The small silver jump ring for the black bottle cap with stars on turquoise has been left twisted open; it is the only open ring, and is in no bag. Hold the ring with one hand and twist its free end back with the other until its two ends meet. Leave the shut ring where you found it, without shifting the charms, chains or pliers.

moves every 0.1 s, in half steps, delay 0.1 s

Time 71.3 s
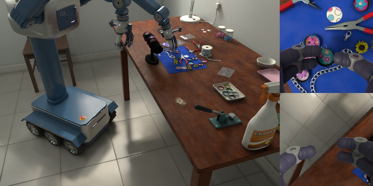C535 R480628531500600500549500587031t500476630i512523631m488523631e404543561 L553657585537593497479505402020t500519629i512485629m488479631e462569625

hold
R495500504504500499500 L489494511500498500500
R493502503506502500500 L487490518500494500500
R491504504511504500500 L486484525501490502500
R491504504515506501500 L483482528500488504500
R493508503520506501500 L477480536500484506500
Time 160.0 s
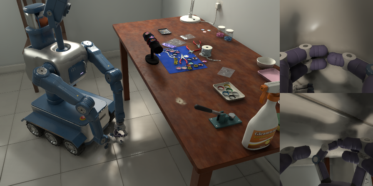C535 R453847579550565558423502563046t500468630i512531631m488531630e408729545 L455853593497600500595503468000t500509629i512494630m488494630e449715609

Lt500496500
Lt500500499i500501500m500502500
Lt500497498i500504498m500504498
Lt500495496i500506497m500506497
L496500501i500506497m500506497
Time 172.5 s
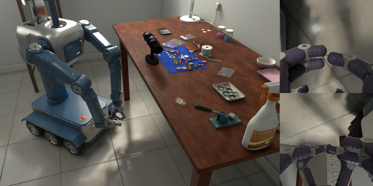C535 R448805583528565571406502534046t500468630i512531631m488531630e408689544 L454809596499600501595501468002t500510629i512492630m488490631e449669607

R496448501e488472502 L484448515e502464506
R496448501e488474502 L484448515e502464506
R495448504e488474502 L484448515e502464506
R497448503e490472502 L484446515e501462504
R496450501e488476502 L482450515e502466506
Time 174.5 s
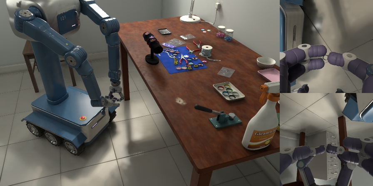C535 R448759583528564572406502534046t500468630i512531631m488531630e408642544 L454762596498600501595502468002t500510629i512492630m488490631e449623607

Re486510503 L481486518
R496490501
hold
hold
hold
R490490495 L478492521502498499500
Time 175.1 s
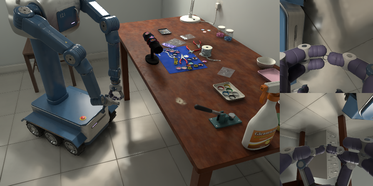C535 R448756583528564572406502534046t500468630i512531631m488531630e407641545 L454760596498600501595502468002t500510629i512492630m488490631e449621608

R481488488 L474490527504494499500
R470486477 L468488540506490500500
R460484468 L462484553511484502500
R453482460 L455478568517478504500
R450482457 L451472579521472505500
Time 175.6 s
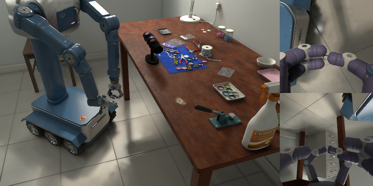C535 R443755578528564571406502535046t500468630i512531631m488531630e407638540 L451759601496600506597505475002t500510629i512492630m488490631e449619607

R450482459500500500500 L451466580522468502500
R456484463 L455462579522468502500
R466486472 L460458575522468502500
R477490483 L462456574524468502500
R486494492 L465452571523468500500
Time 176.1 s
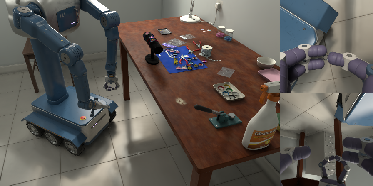C535 R432752568528564571406502535046t500468630i512531631m488531630e406633531 L442750618489597522599511503002t500510629i512492630m488490631e451612606

L467450564523468500500
L470446561523466500500
L470444556523468498500
L472442551522466496500
L477442545520468497500
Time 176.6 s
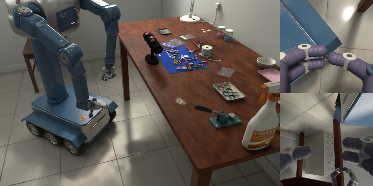C535 R431752567528564571406502535046t500468630i512531631m488531630e405633530 L435736634480591537594507535002t500510629i512492630m488490631e452603605

L478438543520466497500
L481436539520466497500
L482434532519464495500
L485432529519464493500
L490430523518464491500
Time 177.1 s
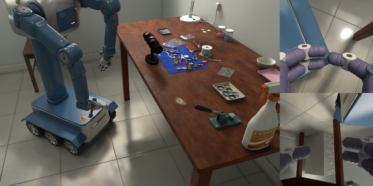C535 R431752567528564571406502535046t500468630i512531631m488531630e405633530 L429720644471585544579495562002t500510629i512492630m488490631e452591605

L491430516515466490500
L493424511515464488500
L495422508512464487500
L497422503510464488500
L497424499510466486500
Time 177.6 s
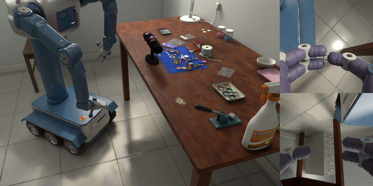C535 R431752567528564571406502535046t500468630i512531631m488531630e405633530 L428701649465582545554478582002t500510629i512492630m488490631e450573608

L503424490506466483500
L509426484504466481500
L525432476500468478500
L541434467497470475500
L551438459492474473500
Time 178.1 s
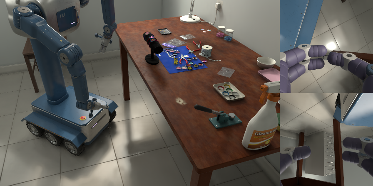C535 R431751567528564571406502535046t500468630i512531631m488531630e405633530 L432682646466586538522469592002t500510629i512492630m488490631e441552614

L558438455487474473500
L554440456486472475500
L548442458487472477500
L538446464488470479500
L528448466487466483500
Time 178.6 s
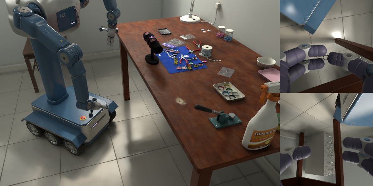C535 R431751567528564571406502535046t500468630i512531631m488531630e405633530 L447667636480595522492476597002t500510629i512492630m488490631e430533626

L515456473490464491500
L506466481493464498500
L506470483494460502500
L515470484494460502500
L538466488498462501500
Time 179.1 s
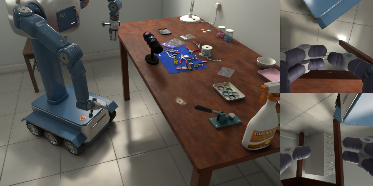C535 R431751567528564571406502535046t500468630i512531631m488531630e405633530 L452656629482598508459485590002t500510629i512492630m488490631e426525639

L561460492501462497500
L576456497503462492500
L584456500505460490500
L581456504505460490500
L576458503505460490500
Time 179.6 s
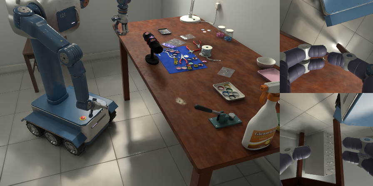C535 R431751567528564571406502535046t500468630i512531631m488531630e405633530 L469646626484599501431487571002t500510629i512492630m488490631e432525656

L571460501503460490500
L568464498503460492500
L568470500504460494500
L569476502502462495500
L574480502502462495500
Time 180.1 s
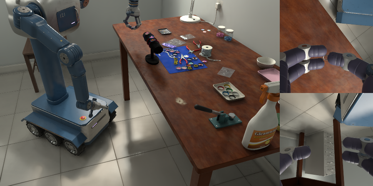C535 R431751567528564571406502535046t500468630i512531631m488531630e405633530 L488637625490599500409491541002t500510629i512492630m488490631e437527662

L576484503502460495500
L578484503503460492500
L580484502503460492500
L578486498501462491500
L577488494499462492500
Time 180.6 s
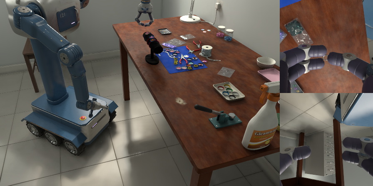C535 R431751567528564571406502535046t500468630i512531631m488531630e405633530 L509632625495600499400495507002t500510629i512492630m488490631e446533661

L575492489497460493500
L572498481495460493500
L567508474495460493500
L563516470493462494500
L559526458490464491500
